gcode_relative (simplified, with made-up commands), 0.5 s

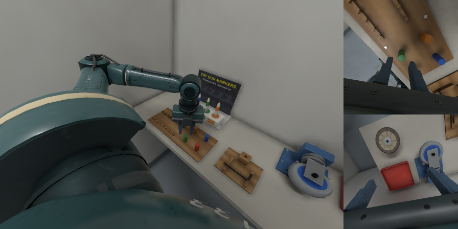R 508 -204 266, 0 0 -100, 0 100 0, 110. L 351 308 70, 0 0 -100, 71 -70 0, 34. Base. Head 51 41. Camera 82 66 478, 47 59 -66, 78 -62 0

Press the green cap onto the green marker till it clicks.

T2 G91 G1 X2.3 Y0.2 Z-13.3 A-0.1 B0.2 C0.1 S33.5
